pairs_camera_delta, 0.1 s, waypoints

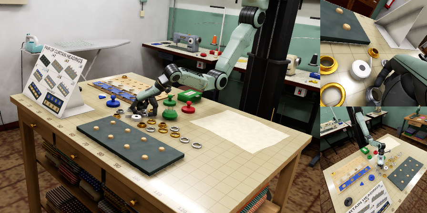R -81 48 1459, -7 92 37, -99 -10 4, 23, tips 23 27 129, 23 84 131, 8 54 75, -14 52 67. Base. Camera 595, 7 -92 -37

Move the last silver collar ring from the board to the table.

position x=+0 y=+0 z=+0 grip=-16 thumb thumb_x=+0 thumb_y=+3 thumb_z=-1 index index_x=+1 index_y=-5 index_z=-2 middle middle_x=+0 middle_y=-1 middle_z=+1 ring ring_x=+0 ring_y=-1 ring_z=+1 | base forward=+0 left=+0 turn_left=+0.0
